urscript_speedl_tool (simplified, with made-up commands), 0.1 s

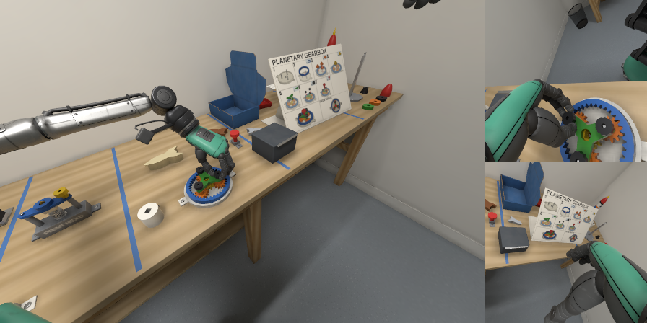R 238 -7 263, 0 100 1, 9 -1 100, 96, tips 15 -12 123, 21 106 124, 4 106 125, -13 107 122, -28 104 102. L -96 325 324, -1 100 0, -96 -1 26, 16, tips 16 -32 124, 24 -63 125, 6 -64 125, -10 -42 56, -22 -42 51. Base. Camera 381, -5 66 75, 100 7 0

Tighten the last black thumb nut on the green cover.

right: speedl(in_tool([0.000, 0.000, 0.000, 0.00, 0.00, 0.00]), a=5)
right: rq_move(0)
right: set_thumb([0.000, 0.000, 0.000])
right: set_index([0.000, 0.000, 0.000])
right: set_middle([0.000, 0.000, 0.000])
right: set_ring([0.000, 0.000, 0.000])
right: set_little([0.000, 0.000, 0.000])
left: speedl(in_tool([-0.008, 0.000, 0.004, -0.01, -0.05, 2.14]), a=5)
left: rq_move(252)
left: set_thumb([0.000, 0.000, 0.000])
left: set_index([0.000, 0.000, 0.000])
left: set_middle([0.000, 0.000, 0.000])
left: set_ring([0.000, 0.000, 0.000])
left: set_little([0.000, 0.000, 0.000])
set_base([0.000, 0.000, 0.00])
